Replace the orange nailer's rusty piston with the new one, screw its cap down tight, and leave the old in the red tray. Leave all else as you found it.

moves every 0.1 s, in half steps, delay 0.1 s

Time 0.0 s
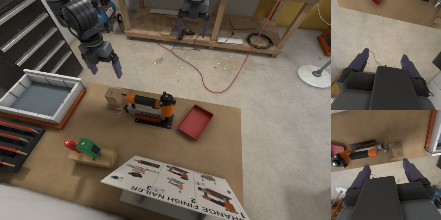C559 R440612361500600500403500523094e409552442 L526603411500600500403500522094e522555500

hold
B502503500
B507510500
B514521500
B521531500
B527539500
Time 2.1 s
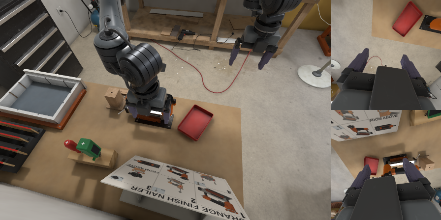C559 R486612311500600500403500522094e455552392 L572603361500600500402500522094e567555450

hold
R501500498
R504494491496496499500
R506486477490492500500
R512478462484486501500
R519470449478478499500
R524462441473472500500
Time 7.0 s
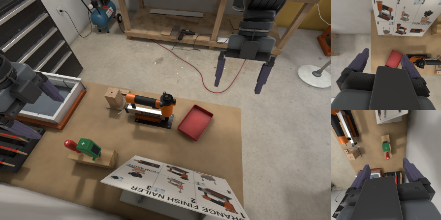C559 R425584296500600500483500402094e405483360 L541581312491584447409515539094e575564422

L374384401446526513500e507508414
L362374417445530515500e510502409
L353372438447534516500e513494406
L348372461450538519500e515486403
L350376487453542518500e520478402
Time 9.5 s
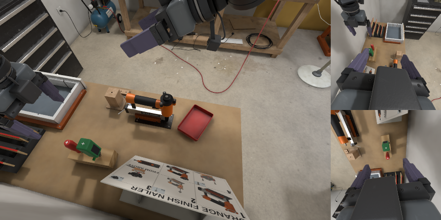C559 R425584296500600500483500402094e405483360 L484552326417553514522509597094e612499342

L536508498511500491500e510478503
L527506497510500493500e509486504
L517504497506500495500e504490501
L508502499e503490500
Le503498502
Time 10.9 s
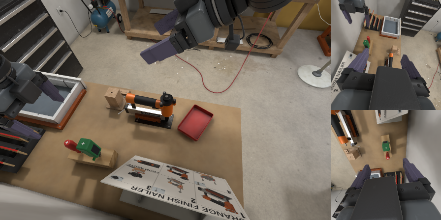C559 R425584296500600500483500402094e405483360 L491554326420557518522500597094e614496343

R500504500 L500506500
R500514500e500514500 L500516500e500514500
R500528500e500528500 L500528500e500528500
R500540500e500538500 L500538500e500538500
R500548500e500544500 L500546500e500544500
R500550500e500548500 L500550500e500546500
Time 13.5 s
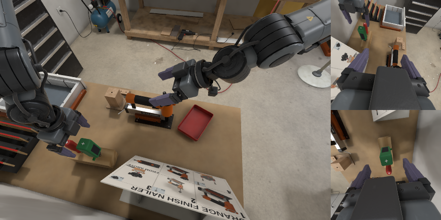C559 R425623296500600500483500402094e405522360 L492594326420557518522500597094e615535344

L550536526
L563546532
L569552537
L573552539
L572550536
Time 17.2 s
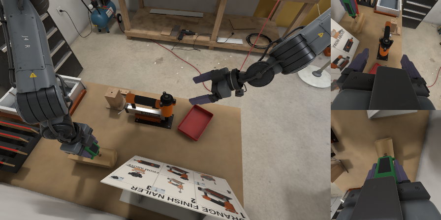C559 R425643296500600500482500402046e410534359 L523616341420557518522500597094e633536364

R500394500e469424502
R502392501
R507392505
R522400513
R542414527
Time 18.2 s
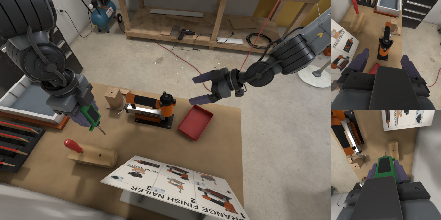C559 R446601310500600499481499402046e402505363 L523616341420557518522500597094e633536365

R588478560
R589476558500502500500e531478490
R587478557e541468490
R586478558e547470489
R588478560501502498500e548482487
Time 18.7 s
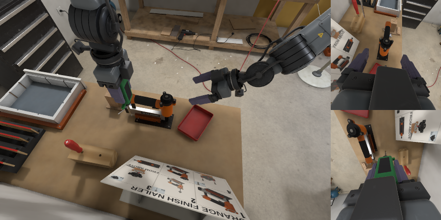C559 R470595326499600499479499402046e413498360 L523616341420557518522500597094e633536364

R586478558
R584484557
R573496549e559486490
R544518528e543488494
R515530510e521504495
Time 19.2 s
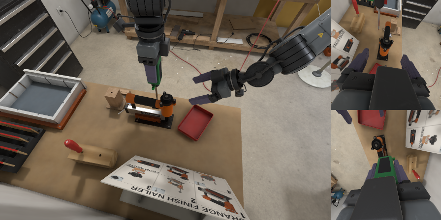C559 R493593341500600500478500402046e427495357 L523616341420557518522500597094e633536364

R502518501500502500500e505508496
Re498504499
hold
hold
R500498500 L500500500
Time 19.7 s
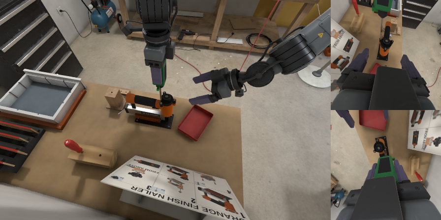C559 R493596341500600500477500403046e427496356 L523616341420557518522500597094e633536364

R500500500
R500510500
R499520502
R500522503
R500520500
R500520500
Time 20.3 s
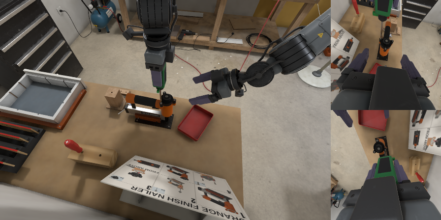C559 R493601341500600500477500403046e428500355 L523616341420557518522500597094e633536365

R500518500e507508497
R500514500500500500500e504504498
Re501506498
hold
hold
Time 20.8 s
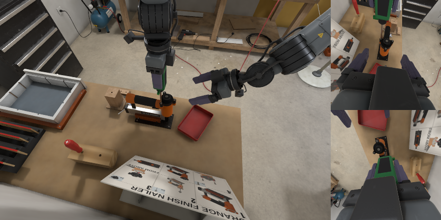C559 R493602341499600501477501403046e429500355 L523616341420557518522500597094e633536364

hold
hold
hold
hold
hold
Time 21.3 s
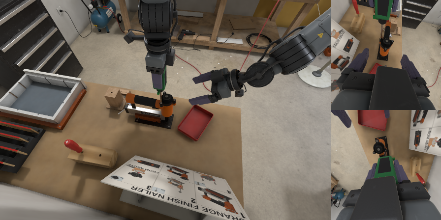C559 R493602341499600501477500403046e429500355 L523616341420557518522500597094e633536364

hold
hold
R499516502
R499516502
hold
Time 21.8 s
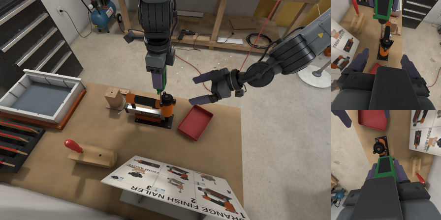C559 R493601341499600501477501403046e429499355 L523616341420557518522500597094e633536364

hold
hold
R499516502
hold
hold
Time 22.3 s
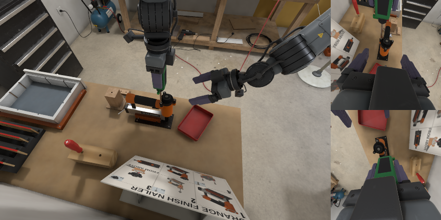C559 R493601341499600501477501403046e428499355 L523616341420557518522500597094e633536364

hold
hold
hold
hold
hold
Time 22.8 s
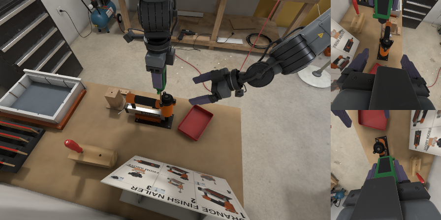C559 R493601341500600501477501403046e428499355 L523616341420557518522500597094e633536364

R499518502
hold
hold
hold
hold
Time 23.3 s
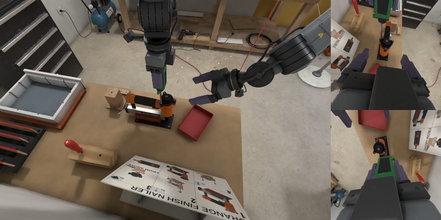C559 R493601341500600501477501403046e428499355 L523616341420557518522500597094e633536364

R500516503
R500498503
R499474504
R502454514
R507454532
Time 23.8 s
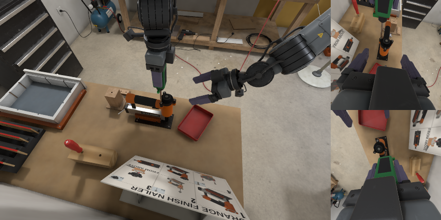C559 R493597342500600500477500403046e427496356 L523616342420557518522500597094e633536365

R510472551e503480507
R512492562e506490502
R511510550e512506496
R508524530e510516493
R504522512e506514495
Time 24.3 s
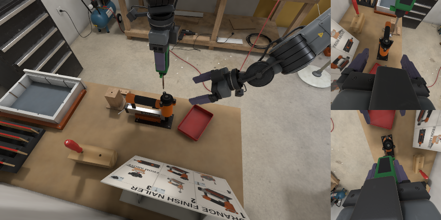C559 R496595355500600500477500403046e429496356 L523616341420557518522500597094e633536365

Re504506498
R500500500
hold
hold
R500508500
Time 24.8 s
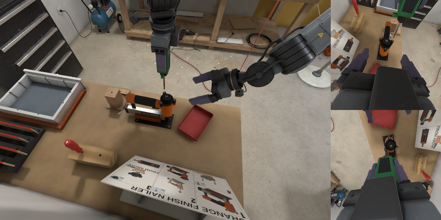C559 R496597356500600500477500403046e429497356 L523616341420557518522500597094e633536365

R498518499
R500522500
R500520500
R500520500
R500518500
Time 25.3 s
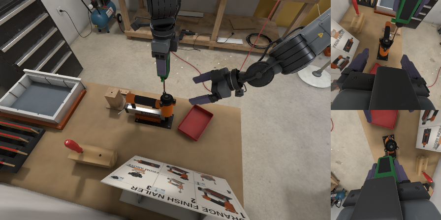C559 R496602356500600500477500403046e430500355 L523616341420557518522500597094e633536365

R500516500
hold
hold
hold
hold
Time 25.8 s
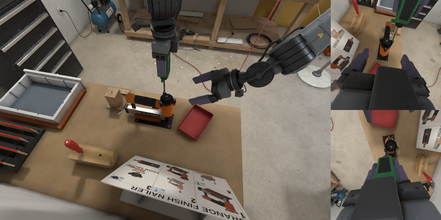C559 R496602355499600500477500403046e431500354 L523616341420557518522500597094e633536364

hold
hold
hold
hold
hold
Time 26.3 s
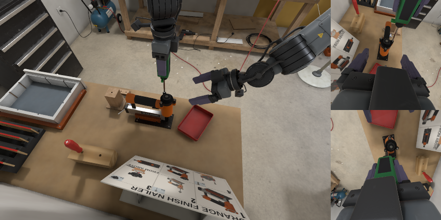C559 R496601355499600501477500403046e431500355 L523616341420557518522500597094e633536364

hold
R499518502
hold
R499518502
hold
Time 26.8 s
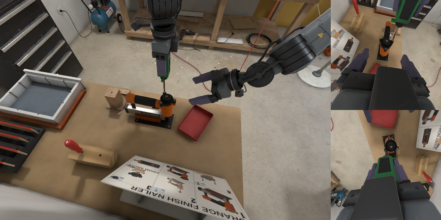C559 R496601355499600501477500403046e431500355 L523616341420557518522500597094e633536364

R499518502
hold
hold
hold
hold
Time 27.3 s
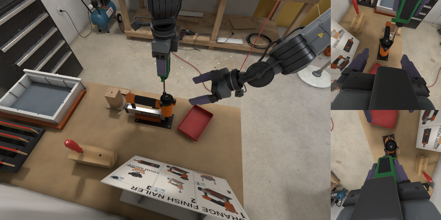C559 R496601355499600501477500403046e431500355 L523616341420557518522500597094e633536364

hold
hold
R499520502
R499520502
hold
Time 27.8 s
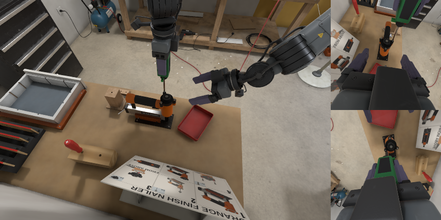C559 R496601355499600500477500403046e430500355 L523616341420557518522500597094e633536364

hold
R499518502
hold
hold
R499516502
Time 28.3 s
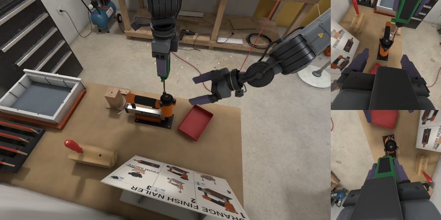C559 R496601355499600500477500403046e430500355 L523616341420557518522500597094e633536365

R499498502
R499474502
R510456490e501468508
R525454476e520468507
R541472463e536482501
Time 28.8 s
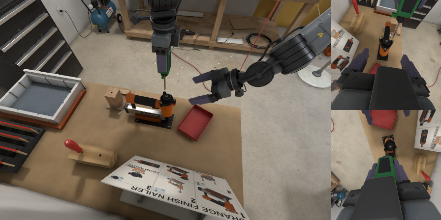C559 R500593352500600500477500403046e431495356 L523616341420557518522500597094e633536365

R550490457
R539510466
R522524479
R509522491
hold
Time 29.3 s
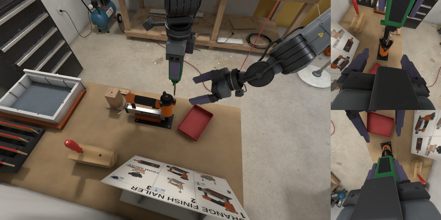C559 R507596346500600500477500403046e440497354 L523616341420557518522500597094e633536365

hold
hold
R501510498
R501520498
R500522500
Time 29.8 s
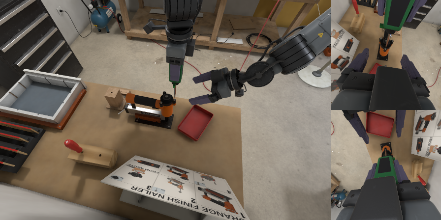C559 R507599345500600500477500403046e440499354 L523616341420557518522500597094e633536365

R498520499
R498518499
R500516500
hold
hold
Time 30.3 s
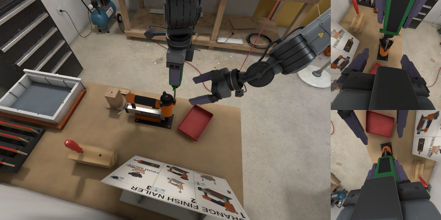C559 R507602345500600501477501403046e441501353 L523616341420557518522500597094e633536364

hold
hold
hold
hold
hold
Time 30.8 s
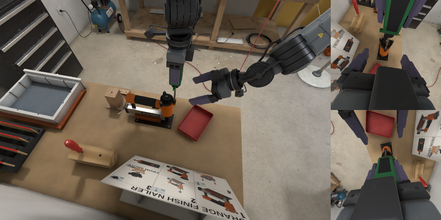C559 R507601345500600501477501403046e441501353 L523616341420557518522500597094e633536364

hold
hold
hold
R499516502
hold
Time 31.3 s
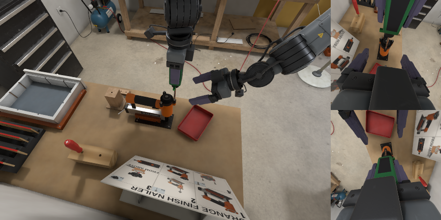C559 R507601345499600501477501403046e441501354 L523616341420557518522500597094e633536365

hold
hold
hold
hold
hold
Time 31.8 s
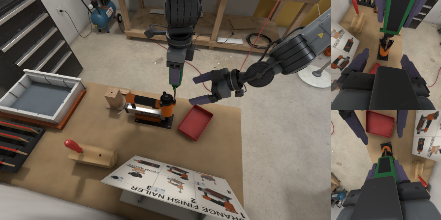C559 R507601345499600501477501403046e441501354 L523616341420557518522500597094e633536365

R499518502
hold
R499518502
hold
hold
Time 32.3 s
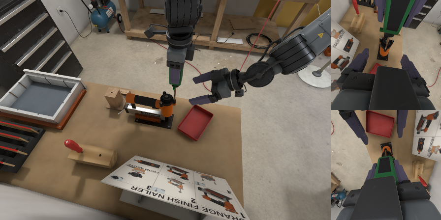C559 R507601345499600501477501403046e441500354 L523616341420557518522500597094e633536365

hold
hold
R499518502
hold
hold
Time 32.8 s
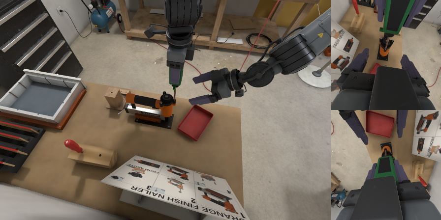C559 R507601345499600501477500403046e441500354 L523616341420557518522500597094e633536365

hold
hold
R499514502
R499500502
R500482500
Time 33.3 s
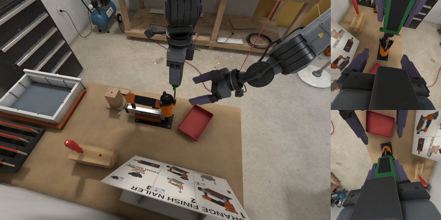C559 R507601345499600500477500403046e441500354 L523616341420557518522500597094e633536365

R508464499e498474506
R518456496e511470508
R526472494e524482505
R527490492
R520498497
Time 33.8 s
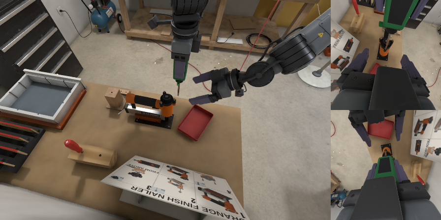C559 R512593344500600500477500403046e445496355 L523616341420557518522500597094e633536364

hold
R500498500
hold
L497498500
L483484507500500497500
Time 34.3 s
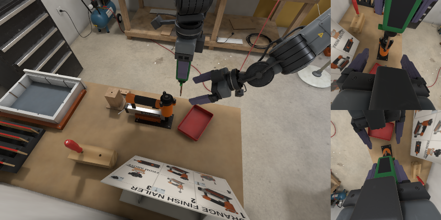C559 R513593344500600500477500403046e445496355 L522615342420558518522500597094e633536364

L466468513501500496500
L460458516499500494500
L457458519499500494500e489490480
L465466522498500496500
L479476522
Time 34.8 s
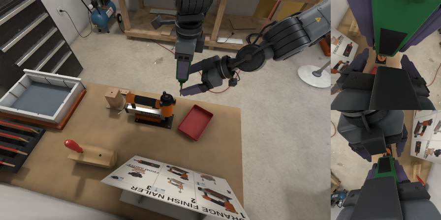C559 R513593344500600500477500403046e445496355 L512606346423561518522500597094e631534361

L494488523501500498500
L501496520
L501500513500502500500
hold
L500500500
